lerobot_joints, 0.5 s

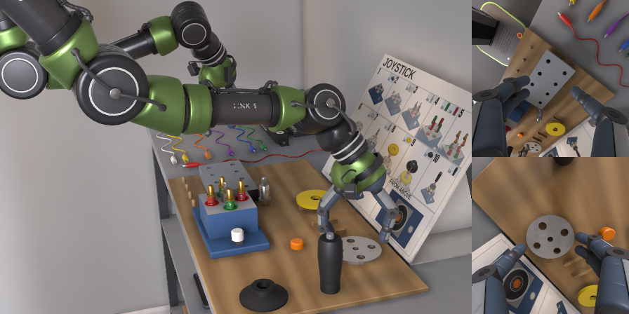R joints -7 28 53 -27 -50 -133, 679 -189 47, -1 1 -100, -88 47 2, 76, tips 0 -47 146, 12 46 147, -12 46 147. L joints -7 3 104 -21 -78 -144, 523 202 142, -6 -3 -100, 86 50 -7, 63, tips 0 41 145, 12 -39 147, -12 -40 147. Torso joints 776. Base. Camera 272 -1111 601, 20 91 -37, 97 -23 -6
{"right_j1.pos": -6.6, "right_j2.pos": 27.9, "right_j3.pos": 53.0, "right_j4.pos": -27.4, "right_j5.pos": -50.4, "right_j6.pos": -133.3, "right_grip.pos": 61, "right_thumb_x.pos": 0.0, "right_thumb_y.pos": -47.3, "right_thumb_z.pos": 145.6, "right_index_x.pos": 11.5, "right_index_y.pos": 46.2, "right_index_z.pos": 146.7, "right_middle_x.pos": -11.5, "right_middle_y.pos": 46.3, "right_middle_z.pos": 146.5, "left_j1.pos": -6.9, "left_j2.pos": 2.9, "left_j3.pos": 104.2, "left_j4.pos": -21.3, "left_j5.pos": -77.7, "left_j6.pos": -144.1, "left_grip.pos": 50, "left_thumb_x.pos": 0.0, "left_thumb_y.pos": 40.6, "left_thumb_z.pos": 145.3, "left_index_x.pos": 11.5, "left_index_y.pos": -39.5, "left_index_z.pos": 146.7, "left_middle_x.pos": -11.5, "left_middle_y.pos": -40.0, "left_middle_z.pos": 146.6, "t1.pos": 776.3, "forward.pos": 0.0, "left.pos": 0.0, "turn_left.pos": 0.0}

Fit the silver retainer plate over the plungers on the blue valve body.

{"right_j1.pos": -6.6, "right_j2.pos": 29.4, "right_j3.pos": 47.0, "right_j4.pos": -29.3, "right_j5.pos": -46.5, "right_j6.pos": -130.5, "right_grip.pos": 61, "right_thumb_x.pos": 0.0, "right_thumb_y.pos": -47.6, "right_thumb_z.pos": 145.4, "right_index_x.pos": 11.5, "right_index_y.pos": 46.6, "right_index_z.pos": 146.5, "right_middle_x.pos": -11.5, "right_middle_y.pos": 46.4, "right_middle_z.pos": 146.5, "left_j1.pos": -6.9, "left_j2.pos": 2.9, "left_j3.pos": 104.2, "left_j4.pos": -21.3, "left_j5.pos": -77.7, "left_j6.pos": -144.0, "left_grip.pos": 50, "left_thumb_x.pos": 0.0, "left_thumb_y.pos": 40.6, "left_thumb_z.pos": 145.3, "left_index_x.pos": 11.5, "left_index_y.pos": -38.9, "left_index_z.pos": 146.4, "left_middle_x.pos": -11.5, "left_middle_y.pos": -39.5, "left_middle_z.pos": 146.3, "t1.pos": 776.3, "forward.pos": 0.2, "left.pos": 0.0, "turn_left.pos": 0.0}
